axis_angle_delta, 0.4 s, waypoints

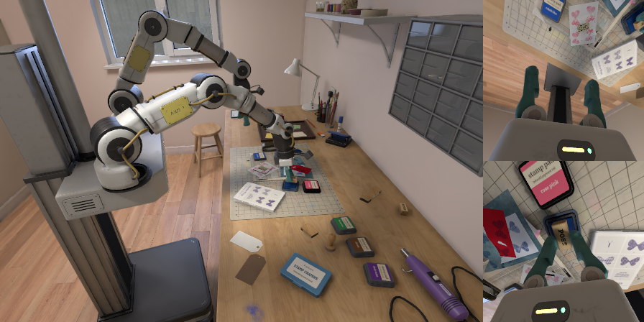R 596 -69 54, 16 -9 -98, -52 -86 -1, 19. L 479 126 232, 0 0 -100, 0 -100 0, 72. Camera 203 -833 627, 22 83 -51, 96 -29 -5

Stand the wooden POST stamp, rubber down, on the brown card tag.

right position: -4.4 -5.2 3.7; rotation: 0.01 0.01 1.00 9.2; gripper: 0.9
left position: 0.0 0.0 0.0; rotation: 0.30 -0.82 -0.49 0.1
